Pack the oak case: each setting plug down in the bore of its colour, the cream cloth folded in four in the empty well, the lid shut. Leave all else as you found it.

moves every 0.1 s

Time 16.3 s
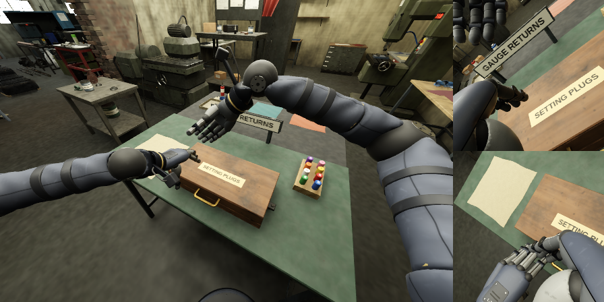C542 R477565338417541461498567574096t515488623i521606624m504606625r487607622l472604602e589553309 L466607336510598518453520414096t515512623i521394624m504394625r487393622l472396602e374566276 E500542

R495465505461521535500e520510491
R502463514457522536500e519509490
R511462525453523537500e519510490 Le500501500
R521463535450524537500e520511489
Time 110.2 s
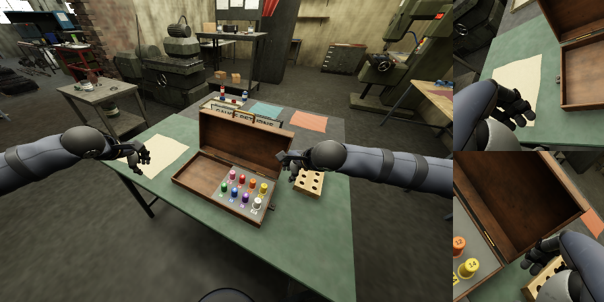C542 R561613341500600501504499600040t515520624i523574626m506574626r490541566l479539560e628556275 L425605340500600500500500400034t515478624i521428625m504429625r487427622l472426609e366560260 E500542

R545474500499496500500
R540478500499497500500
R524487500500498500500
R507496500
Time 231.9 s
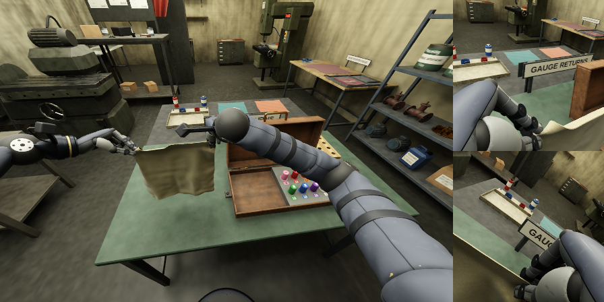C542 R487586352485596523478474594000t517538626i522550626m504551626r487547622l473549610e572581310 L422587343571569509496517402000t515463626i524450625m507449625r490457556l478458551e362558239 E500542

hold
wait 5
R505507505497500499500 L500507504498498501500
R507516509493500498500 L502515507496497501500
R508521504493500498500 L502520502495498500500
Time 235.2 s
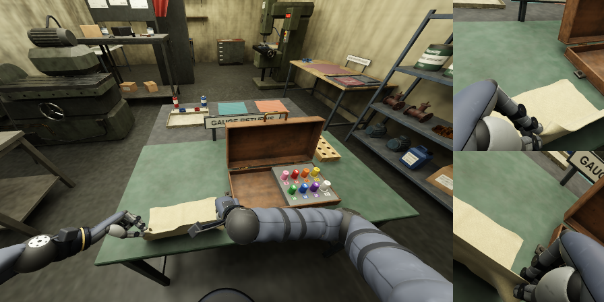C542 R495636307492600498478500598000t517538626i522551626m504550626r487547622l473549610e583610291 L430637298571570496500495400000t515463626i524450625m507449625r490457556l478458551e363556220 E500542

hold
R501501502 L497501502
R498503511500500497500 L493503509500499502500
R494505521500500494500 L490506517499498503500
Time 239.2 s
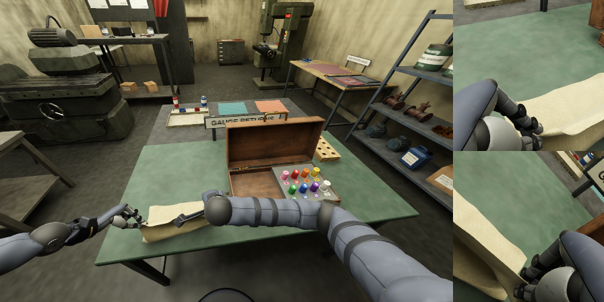C542 R486644317503600500468500595000t517538626i522551626m504550626r487547622l473549610e573609296 L421644306556583500507495400000t515464626i524451625m507450625r490457556l478458551e362560224 E500542

R508500472499498503500 L506497472
R507505474499499501500 L505501474
R506508476e505506493 L504505476
R505509478e504506493 L504507478
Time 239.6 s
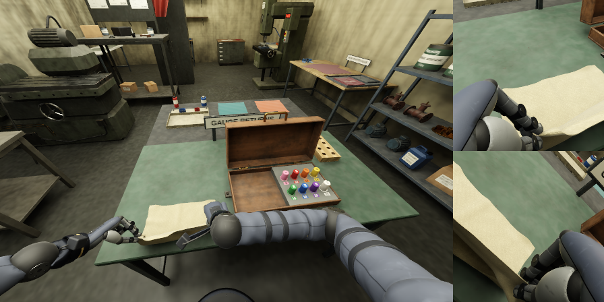C542 R488645305500600500466500594000t517538626i522551626m504550626r487547622l473549610e576612292 L423644295556583500507495400000t515464626i524451625m507450625r490457556l478458551e364559214 E500542

R505509481e503507493 L504507481
R504506489e503504496 L502504489
R503502497
L500501500
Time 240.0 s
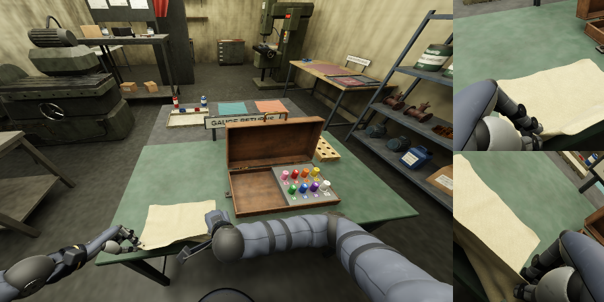C542 R489647301500600500466500594000t517538626i522551626m504550626r487547622l473549610e576614291 L424646290556583500507495400000t515464626i524451625m507450625r490457556l478458551e365559210 E500542

hold
hold
hold
hold
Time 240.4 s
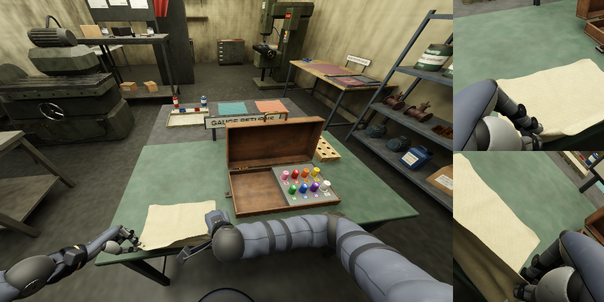C542 R489647300500600500466500594000t517538626i522551626m504550626r487547622l473549610e576614290 L424646290556583499507495400000t515464626i524451625m507450625r490457556l478458551e365560210 E500542

R502501500500500500500
hold
hold
hold
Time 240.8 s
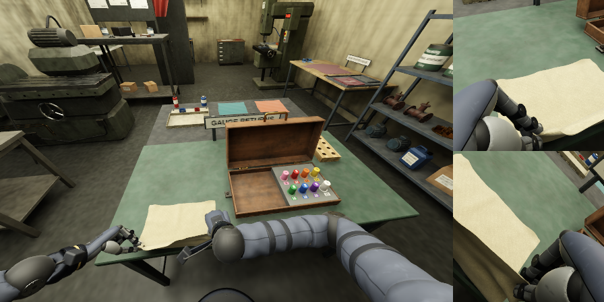C542 R489647300500600500466500594000t517538626i522551626m504550626r487547622l473549610e577614290 L424646290556583499507495400000t515464626i524451625m507450625r490457556l478458551e365560210 E500542

R498502510500501498500 L495503511
R494504520499502496500 L492505522499500500500
R492505526499502495500 L491506528499499499500
R492505528499502495500 L490507529499499499500
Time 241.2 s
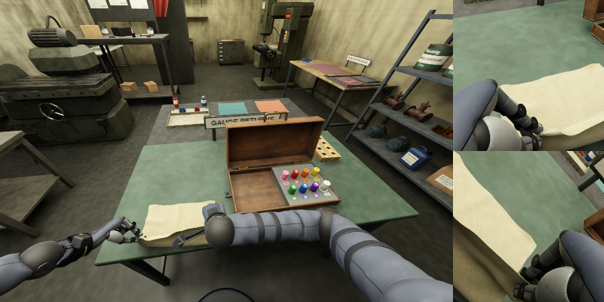C542 R487649307504600499468502595000t517538626i522551626m504550626r487547622l473549610e572613292 L422648297557582499507494400000t515464626i524451625m507450625r490457556l478458551e363560219 E500542

R494506526499503496500 L491508528
R495507524499503496500e488494508 L493509526499499500500
R496510523500502496500e488494508 L494510525499499500500
R496512522500502496500e489496505 L494512525
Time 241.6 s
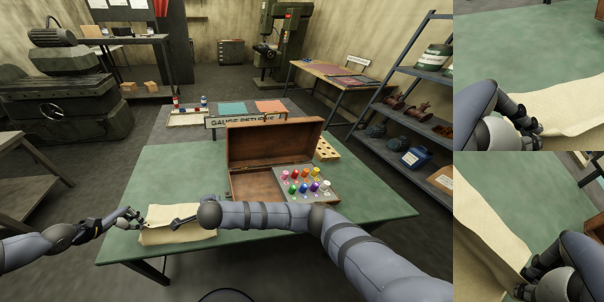C542 R484653319511599497473506596000t517538626i522551626m504550626r487547622l473549610e567610296 L419652310558582498508492401000t515464626i524451625m507450625r490457556l478458551e362560232 E500542

R497513522499502496500 L494513525499499500500
R498514522499502496500 L494513524e502508525
R498515520500503495500e495502501 L494514523499500499500e503513521
R498514519500503495500e487497502 L495513523499500499500e504515518
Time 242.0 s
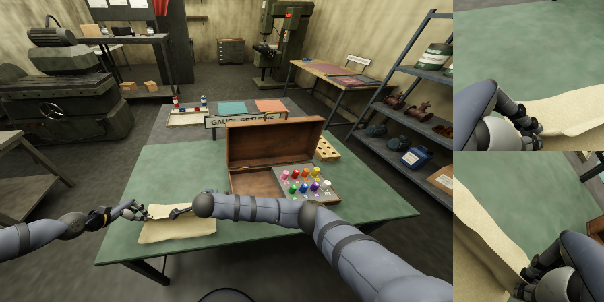C542 R482658328518598496477508597000t517538626i522551626m504550626r487547622l473549610e561610297 L417657320558581498509491401000t515464626i524451625m507450625r490457556l478458551e362563243 E500542

R498513516e489495502 L495515523e505517518
R500513513499501498500 L496515518e504516512
R500512512499501498500 L496512515500499500500e504513511
R500511511500501498500 L497511512
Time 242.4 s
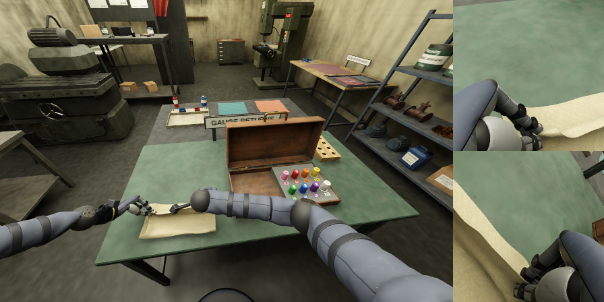C542 R481664334521598494479510597000t517538626i522551626m504550626r487547622l473549610e557609297 L416663328559581497510490401000t515463626i524451625m507450625r490457556l478458551e364570249 E500542

R500511511 L497511512
R500511510500501498500 L497512510500500500500
R501507506 L497508506
hold
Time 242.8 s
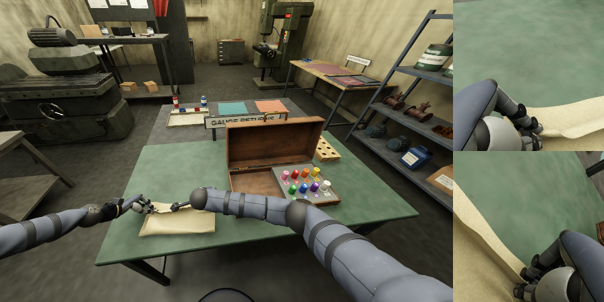C542 R481667337523597494480511597000t517538626i522551626m504550626r487547622l473549610e554609297 L416667331559580497510490401000t515463626i524451625m507450625r490457556l478458551e366575252 E500542

hold
hold
hold
hold
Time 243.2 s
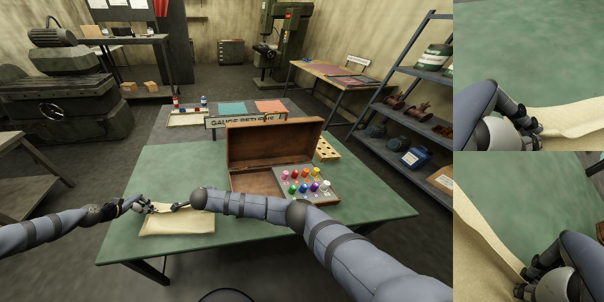C542 R481667337523597494480511597000t517538626i522551626m504550626r487547622l473549610e554609297 L416667331559580498510490401000t515463626i524451625m507450625r490457556l478458551e366575252 E500542

hold
hold
Rt499516494
Rt498508496i499499499m500502499r500506501l499505500 Lt501491496i500499500m499498499r500501502l500501501
R502501501500500500500t498495499i500510501m500511500r499517502l497515501 Lt500504498i501489501m500488500r500502506l501502505
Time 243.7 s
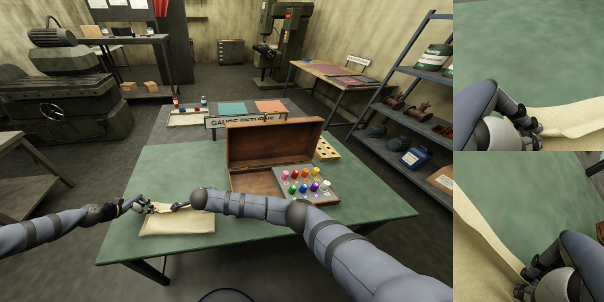C542 R481667337523597494480511597000t517538625i521551626m504551625r487551622l472552610e554609297 L416667331559581498510490401000t515464625i524450626m506448625r490458557l478459552e366575252 E500542

Rt498487499i499517501m500517501r499518500l499521500 Lt500511499i500482500m500484500l500501505
R501500500t498486499i500519500m500512500r501512499 Lt499514500i500483499m500484501l500501504
Rt499490500i500513499m500509500r501507498 Lt500509500r500500502
Ri500505499r501505499l501503499 Lm500496500r500500502l500500502
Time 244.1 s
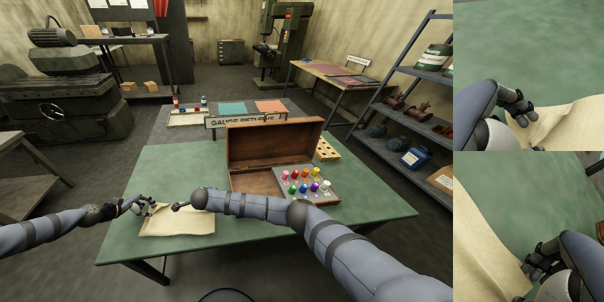C542 R482667337523597494480511597029t515524624i521570626m504567625r488567621l472570610e555609297 L415667331559581498510490401030t515475624i524431625m506430626r490459563l478460557e366575252 E500542

Rt500499500i500501499 Lr500500502
Lr500500502l501500502
hold
R500500502 L500500502r500501501
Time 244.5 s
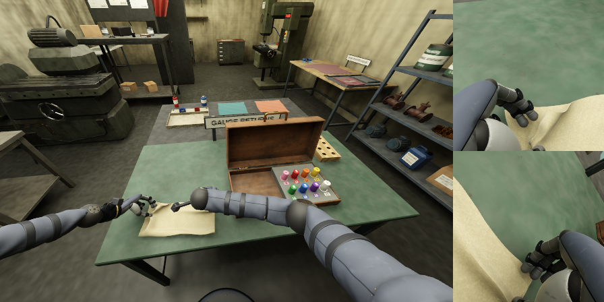C542 R482667337523597494480511597030t515524624i521570625m504569626r488570621l472571609e555609297 L415667331559581498510490401030t515476624i524430625m507430625r490459565l479460559e366575252 E500542

R499500508 L498500510r500501501l500501501
R498500515 L496500518
R497500519 L495500522
R498500519 L495498522
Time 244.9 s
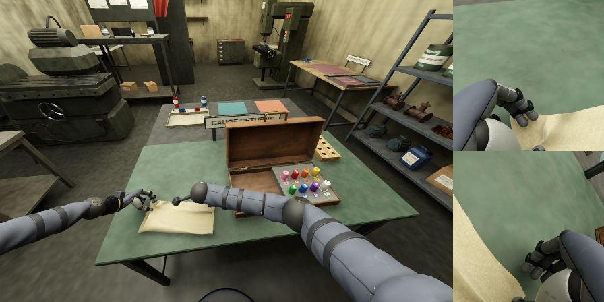C542 R481667343523597494480511597030t515524624i521570625m504569626r488570621l472571609e552608298 L413667338559581498510490401030t515476624i524430625m507430625r490460566l478461560e367578256 E500542

R498498518 L495492519
R498493516 L496484515
R499484512 L499476508
R499477508t500495500i500505500m500505500r500505500l500505500 L501471502500501501500t500506500i500495500m500495500e495479498
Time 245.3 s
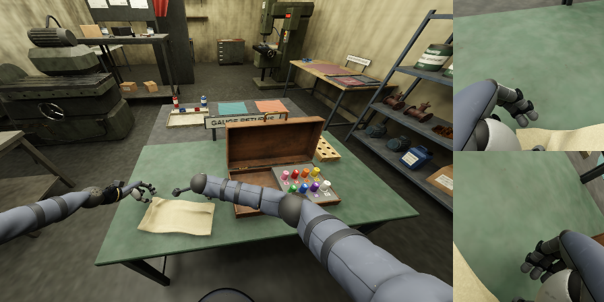C542 R480664350523597494480511597030t515524624i521570625m504569626r488570621l472571609e550605300 L412661344559581497510490401030t515476624i524430625m507430625r490460566l478461560e368575258 E500542

R499474502500498501500t500490500i500510500m500510500r500510500l501508500 L503476496502506504500t500510500i500490500m500490500e495481496
R499475498500495502500l501507500 L506483491505512508500
R501482497500489503500l500505500e517493506 L509488486506516511500
R500488496499483505500l499503500e523493505 L510490484506519513500
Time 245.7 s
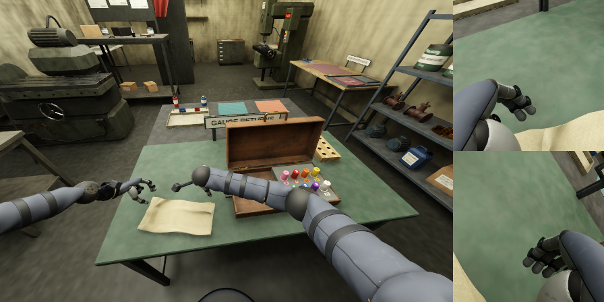C542 R479654350520598496471510595049t515515624i521579625m504579626r488580621l473580609e554601303 L414653341549587494495496400049t515485624i524421625m507421625r490460566l478461560e366569256 E500542

R501491494499480506500 L510492482507519513500
R501492493499480506500l500501500 L511492481507519513500
R501492492499481506500 L511492479506519513500
R500491492499481506500 L511491480506519513500
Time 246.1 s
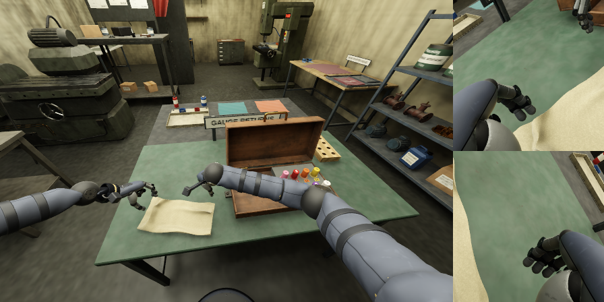C542 R479650347511599500440507580050t515514624i521579625m504579626r488580621l472582609e564600303 L418649331525596492463502407050t515486624i524420625m507420625r490460566l478461560e364565252 E500542

R500492492499480506500 L511492480507519513500
R500492492499480506500 L511492480507519513500
R501492492498480506500 L511492480506519513500
R501492493498482506500 L510493482506518512500
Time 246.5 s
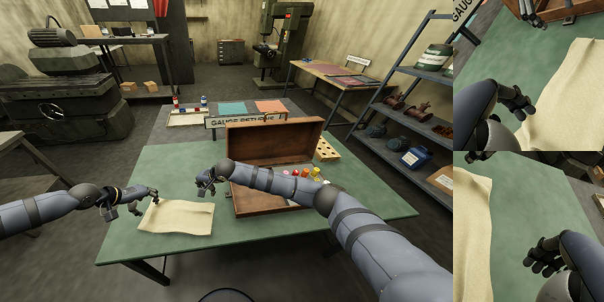C542 R479646344504600501420502561050t515514624i521579625m504579626r488580621l472582609e572598303 L421646324506600497440502420050t515486624i524420625m507420625r490460566l478461560e363563247 E500542

R500496496499490504500 L506496489503510507500
R500499498 L502499496501503502500
hold
hold
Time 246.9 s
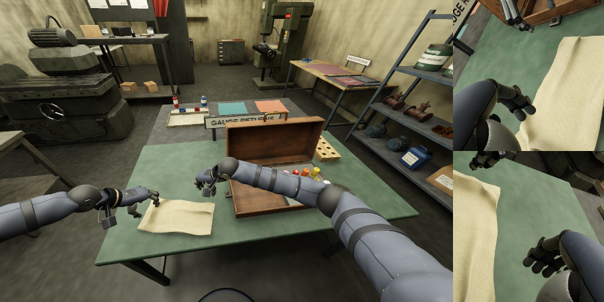C542 R479645342500600500415500553050t515514624i521579625m504579626r488580621l472582609e575598303 L423645321499600501433500426050t515486624i524420625m507420625r490460566l478461560e363563246 E500542

hold
hold
R500500500 L501500500
L501500500
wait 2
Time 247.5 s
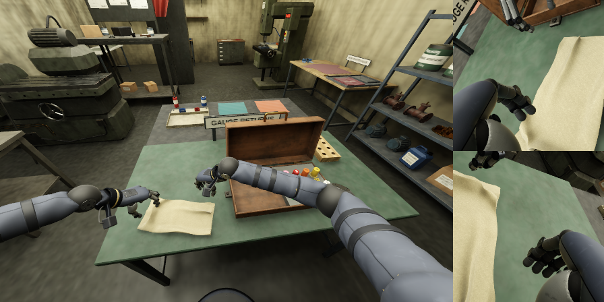C542 R478645342500600500415500553050t515514624i521579625m504579626r488580621l472582609e575598303 L423645321500600501433500426050t515486624i524420625m507420625r490460566l478461560e363563246 E500542

L496504500501507497500
L492507502502513494500
L489508505503515492500
L489509505504516492500
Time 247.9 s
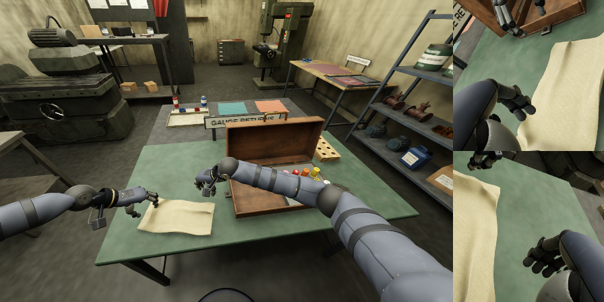C542 R478645342500600500415500553050t515514624i521579625m504579626r488580621l472582609e574598303 L420647322506600502424506435050t515486624i524420625m507420625r490460566l478461560e363564247 E500542

L490509505504516492500
L490508505504516492500
L490508505505516492500
L490508504505516492500
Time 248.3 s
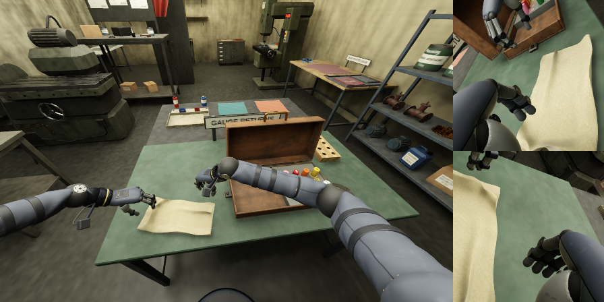C542 R478645342500600500415500553050t515514624i521579625m504579626r488580621l472582609e575598303 L416652324520598505411521458050t515486624i524420625m507420625r490460566l478461560e364568251 E500542

L491508504504516492500
L491509505504516493500
L493509505504515493500
L496508504503514493500
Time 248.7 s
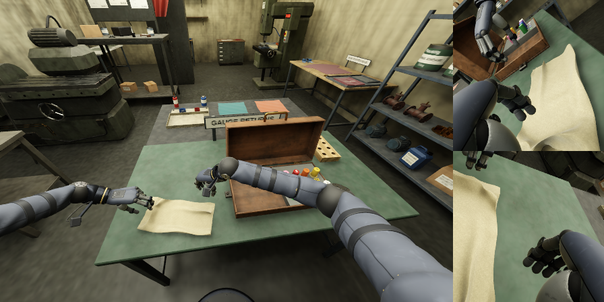C542 R479645342500600500415500553050t515514624i521579625m504579626r488580621l472582609e575598303 L412655326533594505408534482050t515486624i524420625m507420625r490460566l478461560e368574258 E500542

L501512504502510496500e510520512
L506516505e509521508
L510518503e508518505
L512515503e507515504
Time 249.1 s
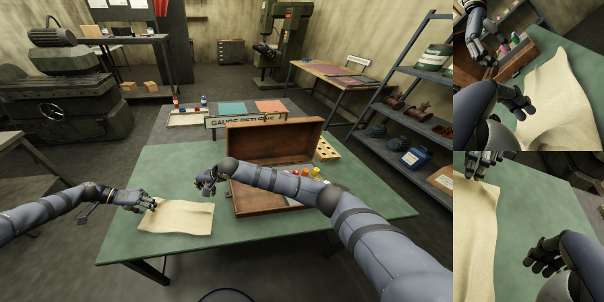C542 R479645342500600500415500553050t515514624i521579625m504579626r488580621l472582609e575598303 L415662328537593504408538491050t515486624i524420625m507420625r490460566l478461560e372583263 E500542

L513513503e506514502
L514510504e505512501
L514506503e504509502
L513501502
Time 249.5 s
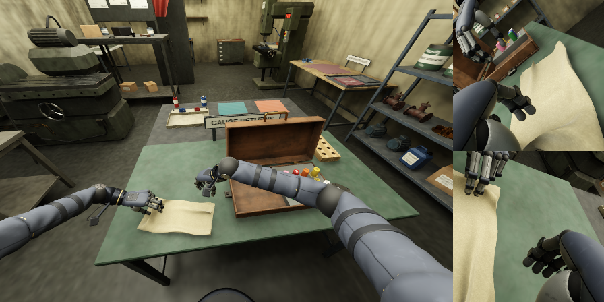C542 R478645342500600500415500553050t515514624i521579625m504579626r488580621l472582609e575598303 L420666329537593504408537491050t515486624i524420625m507420625r490460566l478461560e374588264 E500542

L513499502
L512499503
L512498503
L511495504
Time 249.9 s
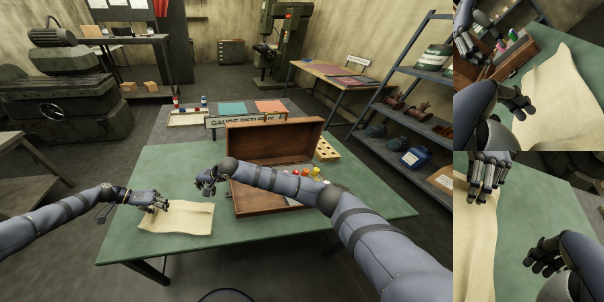C542 R478645342500600500415500553050t515514624i521579625m504579626r488580621l472582609e575598303 L426666331537593504408537491050t515486624i524420625m507420625r490460566l478461560e375589265 E500542

L509493505
L507492506
L505490507
L503488508
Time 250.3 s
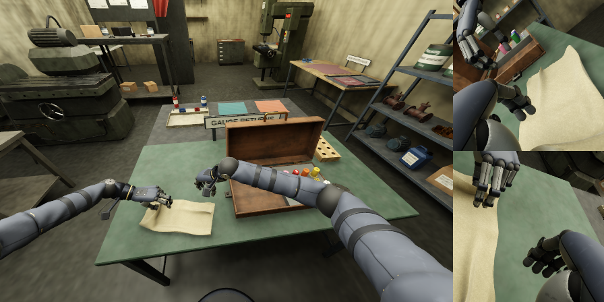C542 R478645342500600500415500553050t515514624i521579625m504579626r488580621l472582609e575598303 L429662333537593504408537491050t515486624i524420625m507420625r490460566l478461560e375588266 E500542

L502488509
L501488508
L500493505
hold
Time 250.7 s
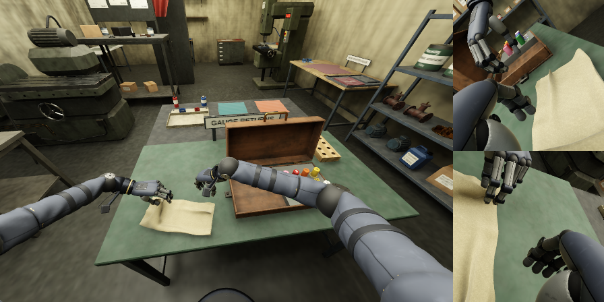C542 R478645342500600500415500553050t515514624i521579625m504579626r488580621l472582609e574598303 L429658336537593504408537491050t515486624i524420625m507420625r490460566l478461560e375587268 E500542

hold
hold
hold
hold
L496503500
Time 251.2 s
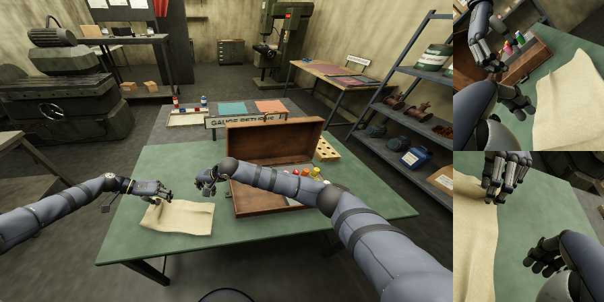C542 R478645342500600500415500553050t515514624i521579625m504579626r488580621l472582609e575598303 L429658337537593504408537491050t515486624i524420625m507420625r490460566l478461560e375587268 E500542

L491508501
L489510501
L489509501
L489509501
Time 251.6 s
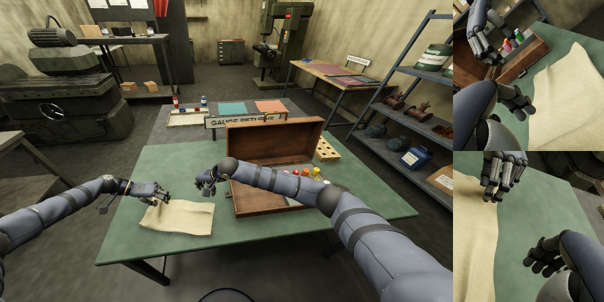C542 R478645342500600500415500553050t515514624i521579625m504579626r488580621l472582609e575598303 L426661337537593504408537491050t515486624i524420625m507420625r490460566l478461560e377589268 E500542

L490508501
L490506502
L489505502
L489505502
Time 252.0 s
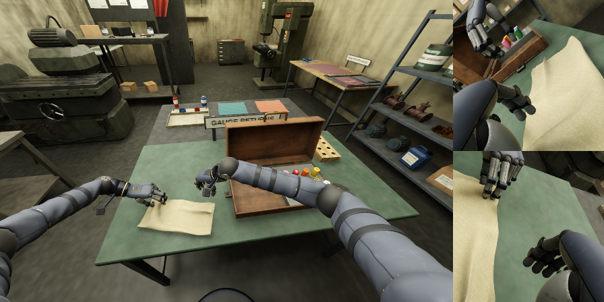C542 R478645342500600500415500553050t515514624i521579625m504579626r488580621l472582609e574598303 L420664338537593504408537491050t515486624i524420625m507420625r490460566l478461560e378591269 E500542

L489504501
L488502500
L488500500
L488498500
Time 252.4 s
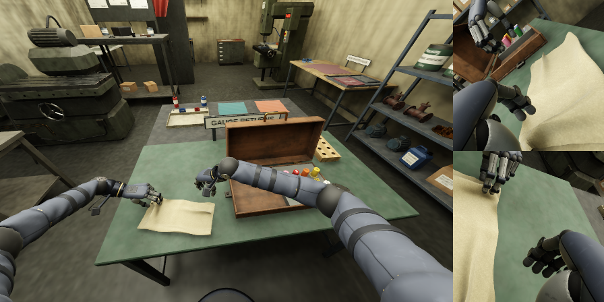C542 R478645342500600500415500553050t515514624i521579625m504579626r488580621l472582609e575598303 L415666338537593504408537491050t515486624i524420625m507420625r490460566l478461560e379592270 E500542

L489495499
L488488495
L489480492
L488476490
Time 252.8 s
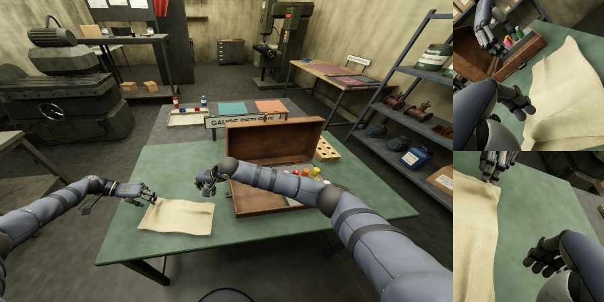C542 R478645342500600500415500553050t515514624i521579625m504579626r488580621l472582609e575598303 L410660336537593504408537491050t515486624i524420625m507420625r490460566l478461560e376589267 E500542

L489477490
L494485494
L499495498
hold
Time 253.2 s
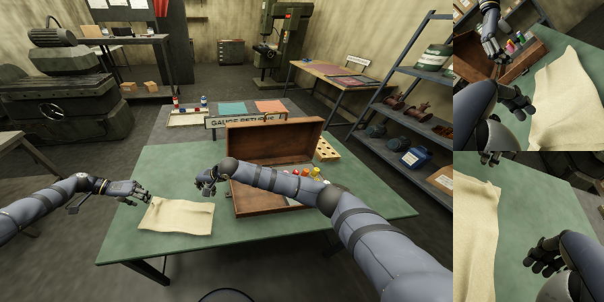C542 R478645343500600500415500553050t515514624i521579625m504579626r488580621l472582609e575598303 L407654334537593504408537491050t515486624i524420625m507420625r490460566l478461560e372585264 E500542

hold
hold
hold
Lt500501500i499499500
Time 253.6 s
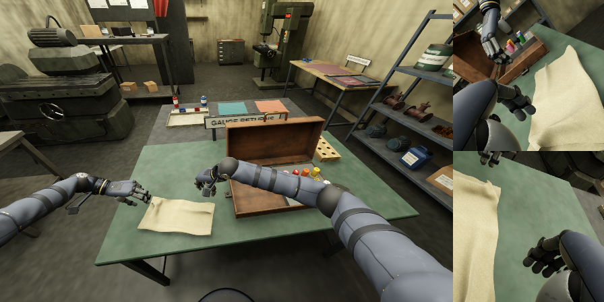C542 R478645342500600500415500553050t515514624i521579625m504579626r488580621l472582609e575598303 L407654333537593504408537491050t515486624i524420625m507420625r490460566l478461560e373585263 E500542

Lt500506501i499492501m500496501r500500503l501500501
Lt500516501i498485501m499487501r499498527l501502514
Lt500522500i498478499m498479501r497473551l499490538
Lt500519498i498485498m498479499r497445550l493458546
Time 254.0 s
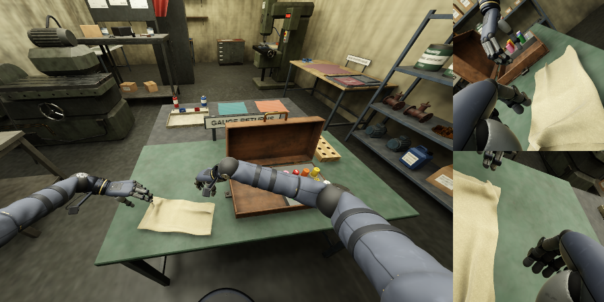C542 R478645342500600500415500553050t515514624i521579625m504579626r488580621l472582609e575598303 L407654333537593504408537491089t515505625i522400626m505403627r488447609l479459590e373585263 E500542

Lt500511498i499491498r498438525l492438527
Lm499494499l495451504
Lr500483497l499475493
Ll500490495
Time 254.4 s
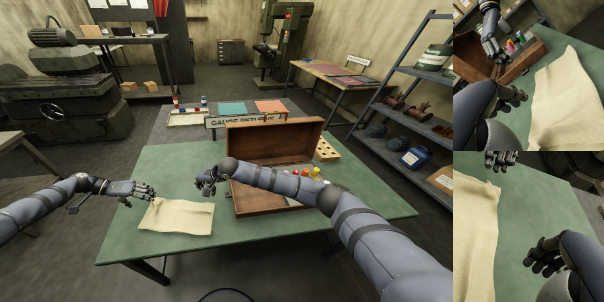C542 R478645342500600500415500553050t515514624i521579625m504579626r488580621l472582609e575598303 L407654333537593504408537491096t515512623i521395624m504394625r487394622l472399604e373585263 E500542

R495502499500498500500t500498500i500502500m500503500r500503500l500503500 L505499494500501502500t500492501i500508501m500509500r500508500l500506503
R485506496500494500500 L515497483500502505500t500489501i500512501m500512500r501513500l500506503
R477508493500490500500t500498500i500502500 L522496474500502508500t500486501i500513500m500512500r500512500l501507503
R473509492500489500500e477498505 L525496470499502509500t500487500i500511500m500512500r500512500l501510503
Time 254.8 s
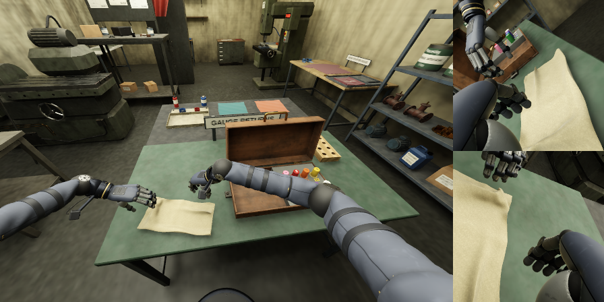C542 R473648341500600500411500546054t515512624i521581625m504582626r488582621l472585609e569598303 L412653327530595503405530493079t515501624i521407625m504405625r488406621l472406607e369581258 E500542

R472510493500489500500 L527496471499503510500t500488500i500511500m500512500r500511500l500506502
R471510494500488500500 L530498474500504511500t500494500i500505500m500505500r500505500l499504500
R473510495500489500500 L531501479500503510500t500496500i500504500m500505500r500504500l499499499
R476510497501491501500 L530505486499502508500t500496500m500501500l499500499
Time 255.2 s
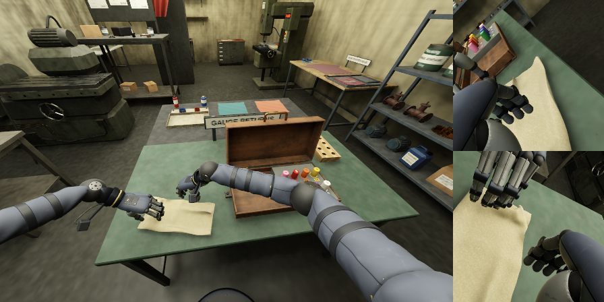C542 R459653338501600500404501528055t515512624i521582625m504582626r488583621l472585609e557598305 L426653315513599501401513497058t515490624i521417625m504416625r487416622l473417611e366575253 E500542

R479511498501493501500 L528507492499502506500t500498500m500503500l499495498
R480511500500495500500e477499499 L529509497500502506500t500497500i500502500m500501500l499498498e506506515
R481511501500496500500e477494501 L528510500500502506500t500501500i500501500m500501500l500498499
R482511501500497501500e478494501 L527511501500502506500t500501500l500500499
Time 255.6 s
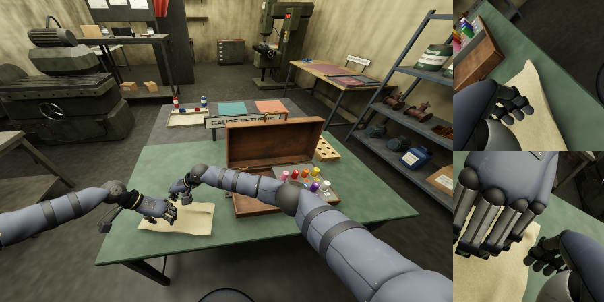C542 R450658338500600500402500521055t515512624i521582625m504582626r488583621l472585609e547598304 L438658314503600500400503500054t515488624i521419626m504418625r487418622l473416610e369578259 E500542

R487508501500498500500 L521508500500502505500l500499499
R494503501 L510503499
hold
hold
